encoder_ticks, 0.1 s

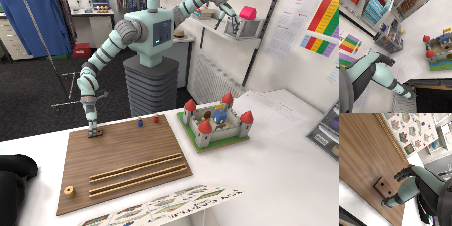R joints -34 36 48 112 62 -78 26, 170 -656 999, -5 -17 -98, 81 -58 6, 65, tips 12 0 104, 18 78 105, 3 78 105. L joints 126 42 -86 92 121 -96 106, 468 -6 1354, 0 0 -100, -100 0 0, 81, tips 13 10 103, 18 -89 104, 3 -90 105. Torso joints 380. Base. Camera 754 -908 1567, -42 63 -65, 82 58 4
1660,2453,2599,3326,2749,1155,2345,65,12,0,104,18,78,105,3,78,105,3477,2526,1066,3090,3423,960,3254,81,13,10,103,18,-89,104,3,-90,105,380,0,0,2048

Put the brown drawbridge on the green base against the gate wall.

1666,2445,2590,3318,2735,1167,2337,58,12,5,104,18,73,105,3,73,105,3477,2525,1066,3090,3423,960,3254,81,13,10,103,18,-89,104,3,-90,105,380,0,0,2048
